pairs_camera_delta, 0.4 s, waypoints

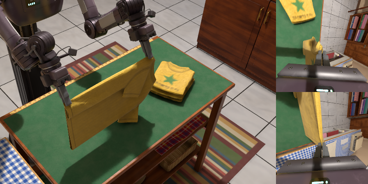R -240 32 1112, 31 89 33, 62 7 -78, 3. L 44 -147 1323, 32 89 33, 62 6 -78, 3. Base. Camera 1121, 6 -72 -69

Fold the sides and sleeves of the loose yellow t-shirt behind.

R: position x=+0 y=+0 z=+0 rotation rx=-0.1 ry=+0.1 rz=+0.0 grip=-3 | L: position x=+0 y=+0 z=+0 rotation rx=+0.0 ry=+0.1 rz=-0.1 grip=-3 | base forward=+0 left=+0 turn_left=+0.0
